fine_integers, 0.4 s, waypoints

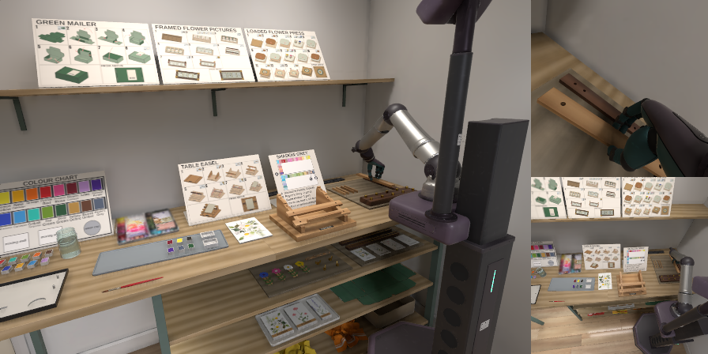R 655 -259 65, 0 -1 -100, 0 -100 1, 25, tips 15 25 124, 24 66 126, 6 66 125, -10 40 59, -21 40 53. Base. Camera -626 992 580, 88 -38 -27, -40 -91 -4
65531,-25873,6530,31330,-74,9,2548,1522,2543,12427,2366,6559,12601,640,6625,12537,-957,3978,5884,-2111,3971,5308,0,0,0

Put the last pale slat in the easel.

65032,-23951,9219,31192,743,18,1103,1626,3733,12153,2260,5776,12408,601,6066,12303,-1008,4119,5675,-2097,4030,5169,1,8,0
